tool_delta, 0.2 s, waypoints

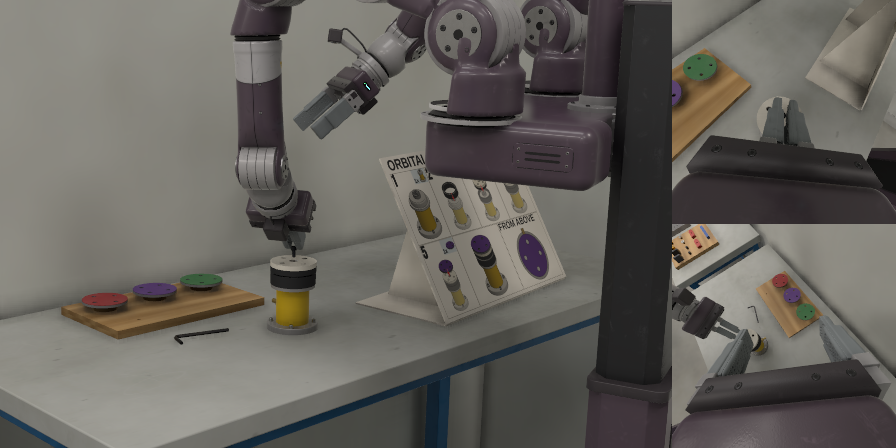R -36 249 1918, -72 65 -24, -32 0 95, 94. L -57 413 1757, 19 64 74, 97 1 -26, 9. Base. Camera 1423, 1 22 98, 100 -3 0

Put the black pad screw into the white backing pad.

R500500500 L494500505500500500491 B500500500
